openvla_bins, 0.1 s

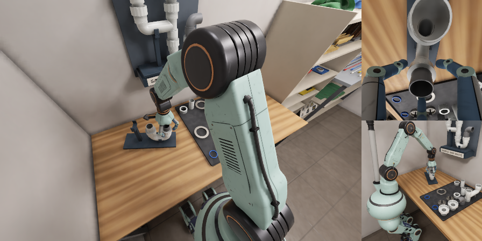R -81 50 719, 0 64 77, 37 -72 59, 67, tips 0 -42 147, 36 21 146, -35 21 146. Base. Camera 708, 0 -63 -78

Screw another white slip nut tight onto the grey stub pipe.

128 128 128 128 99 93 121 128 128 128 128 128 128 128 128 128 128 128 128
